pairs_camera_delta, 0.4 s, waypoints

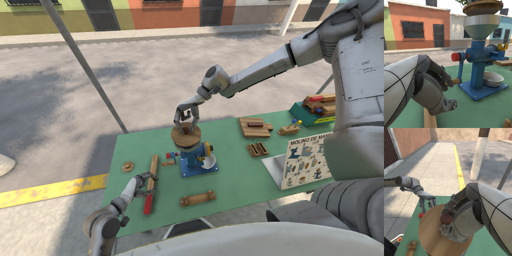R -22 5 535, -3 96 27, -100 -5 4, 18, tips 16 34 133, 26 69 135, 6 68 134, -11 47 60. L -180 269 614, 62 25 74, 6 93 -36, 26, tips 15 -29 134, 26 -71 135, 6 -72 135, -11 -43 71. Base. Head -12 49. Camera 761, 0 -66 -75

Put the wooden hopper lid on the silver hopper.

R: position x=+3 y=+11 z=+15 rotation rx=-1.3 ry=+0.9 rz=-0.8 grip=-15 thumb thumb_x=-2 thumb_y=+27 thumb_z=-11 index index_x=-3 index_y=-18 index_z=-6 middle middle_x=+0 middle_y=-12 middle_z=-6 ring ring_x=+0 ring_y=-1 ring_z=+0 | L: position x=+0 y=+0 z=+0 grip=+1 thumb thumb_x=+0 thumb_y=+0 thumb_z=+0 index index_x=+0 index_y=-1 index_z=+1 middle middle_x=+1 middle_y=+0 middle_z=+0 ring ring_x=+0 ring_y=+0 ring_z=+0 | base forward=+0 left=+1 turn_left=+0.0 | head pan=+0.1 tilt=+0.1
